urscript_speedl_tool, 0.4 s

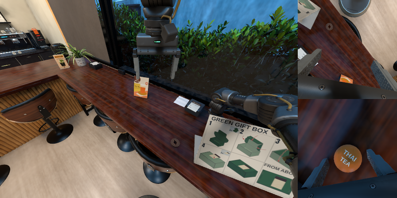R 508 632 466, 34 94 5, 13 0 -99, 83. L 23 159 321, 0 100 0, -100 0 0, 110. Base. Head 0 40. Camera 656, 0 64 77, 100 0 0

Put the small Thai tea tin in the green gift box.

speedl(in_tool([-0.001, 0.001, 0.000, 0.00, 0.00, 0.00]), a=5) # right
rq_move(77) # right
speedl(in_tool([0.000, 0.000, 0.000, 0.00, 0.00, 0.00]), a=5) # left
rq_move(0) # left
set_base([0.000, 0.000, 0.000])
set_head([0.00, 0.00])
